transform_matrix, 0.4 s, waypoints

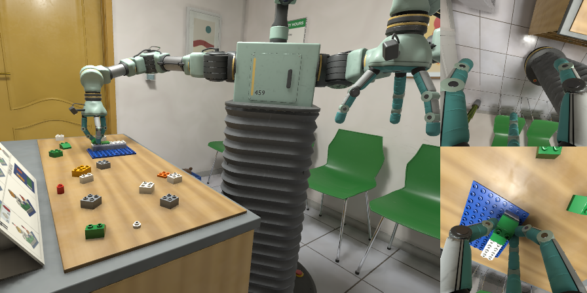R 146 -675 59, 5 5 -100, -66 -74 -7, 20, tips 0 -38 147, 7 5 144, -7 5 145. L 481 226 250, 0 0 -100, 0 -100 0, 142, tips 0 82 147, 71 -41 147, -71 -41 147. Base. Camera 1025 23 298, -95 -20 -23, -22 97 6
right matrix: 0.747 -0.663 0.051 0.146 -0.665 -0.745 0.054 -0.675 0.003 -0.074 -0.997 0.059; gripper: 0.020; thumb: 0.000 -0.038 0.147; index: 0.007 0.005 0.144; middle: -0.007 0.005 0.145
left matrix: 1.000 0.000 -0.002 0.481 0.000 -1.000 0.000 0.226 -0.002 0.000 -1.000 0.250; gripper: 0.142; thumb: 0.000 0.082 0.147; index: 0.071 -0.041 0.147; middle: -0.071 -0.041 0.147
base: 0.000 0.000 0.000

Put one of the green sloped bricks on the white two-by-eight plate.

right matrix: 0.747 -0.663 0.050 0.146 -0.665 -0.745 0.055 -0.676 0.000 -0.074 -0.997 0.061; gripper: 0.006; thumb: 0.000 -0.023 0.143; index: 0.006 -0.004 0.142; middle: -0.006 -0.005 0.142
